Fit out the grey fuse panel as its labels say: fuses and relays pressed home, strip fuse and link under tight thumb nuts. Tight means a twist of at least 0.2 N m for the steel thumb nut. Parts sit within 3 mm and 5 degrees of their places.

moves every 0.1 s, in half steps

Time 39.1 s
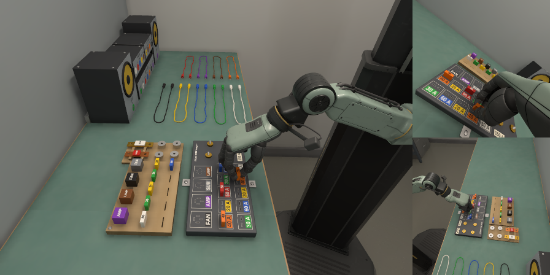C540 R525619358495600499400495504002t519547648i531568650m508569649r487552567e642581363

R500510500
R500510500
R500510500
hold
hold
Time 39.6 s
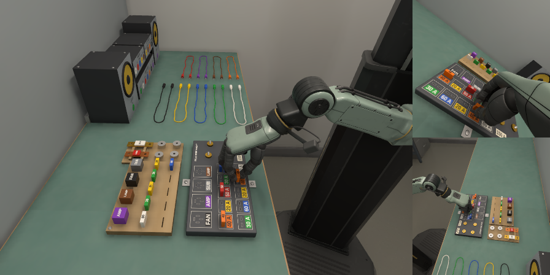C540 R525620358494600499400495505002t519546648i531567650m508569649r487552567e643581363

hold
hold
R500510500t504527489i496485494m499487494r500500501
R500514500t505530487i496484493m499486493
R500516500
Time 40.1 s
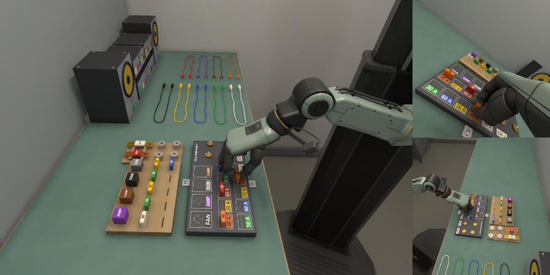C540 R525621358494600499400494504002t519547648i530567650m507568649r486552568e643581363

R500520500
R502524501501500498500
R500524500m500486493r500500499
R500524500t505531486i498485494m500487493
R500528500
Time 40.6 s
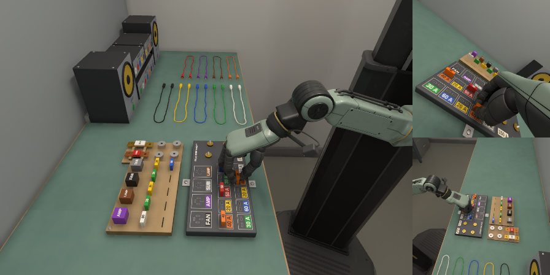C540 R525622358494600500400494504001t519547648i531567650m508568649r486552567e643581363

R500530500
hold
hold
R500516500
R500504500t503523491i497489496m499490496
R500500500t501508498i499496499m500496499
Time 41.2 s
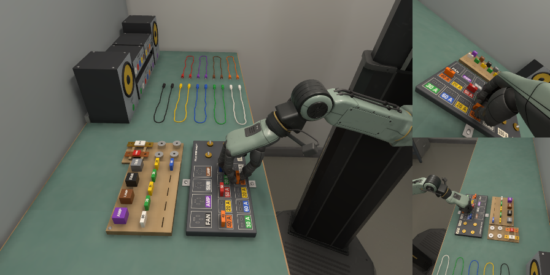C540 R525622358495600500400495505002t519547648i531567650m508568649r486552567e643581363

Rt500499500i500500499m500500499
Ri501500500m500500499
Rt500500499i500501499m500501499
Rt500500499i500501500
Rt500498500i500503500m500503500
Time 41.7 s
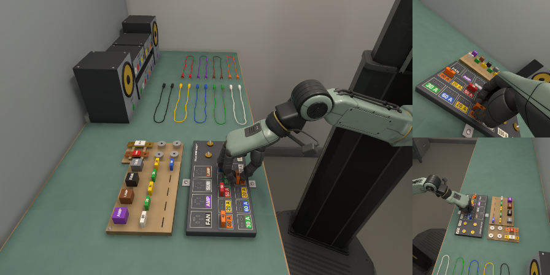C540 R525622358495600500400495504007t519544648i531570650m508570649r486552567e643581363

Rt500493500i500506500m500507500r500498504
Rt500491501m500506501r500497507
Rt500491501i499503500m500503501r500497509
R500498500m500499501r500499507
R501484498t500495500r500499505
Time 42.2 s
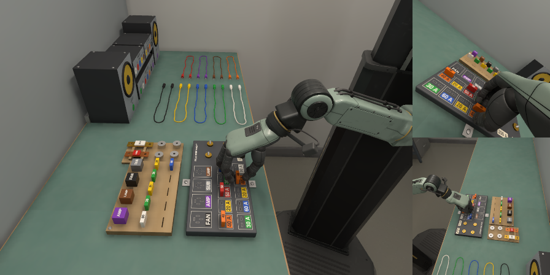C540 R525622358495600500400495504022t519535649i531575650m508576650r487549577e643581363

R497464501t500498500r500500503
R484440505t500502500r500500502
R468426507i500499500m500498500
R446430513i500501500m500499500
R426444521500498500500t501508498i500496499m500496499r500500499
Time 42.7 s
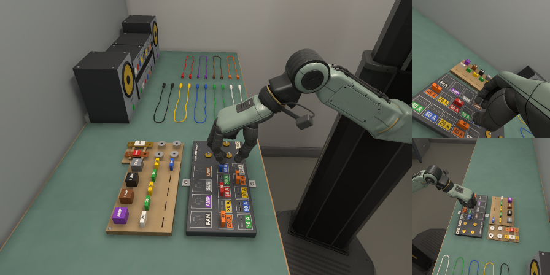C540 R516605360495600500400495504019t519536649i531575650m508574650r487549579e632582362

R412462526t500502500i500499500m500499500r500500501
R405480527500498500500t500504499i500499500m500498499r500500501
R405496527t501514496i499494498m499494497r500500498
R407510526502498501500t500499500i500501500m500501500r500499500
R413528524t501507498i500497499m500497499r500500498
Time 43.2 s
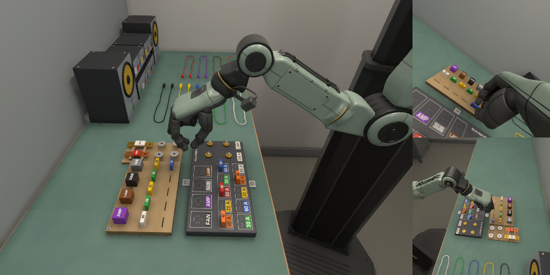C540 R491603367495600500400495502007t520545647i530571649m508570648r487548579e605580364

R421544522t499492502i501503501m501504502r500500501
R443554516t499495502i500502501
R467558509499498502500
R486548504r500500501
R499534502501500503500
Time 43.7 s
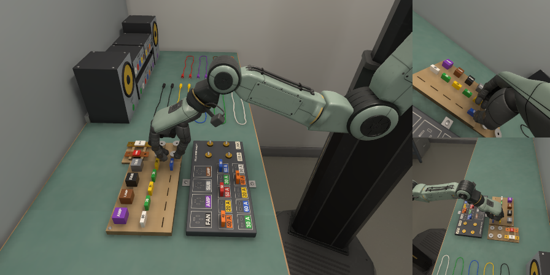C540 R479616371496600499400496501015t519539649i530573650m509573650r487548580e596577366

R503520499
hold
hold
hold
R502512501
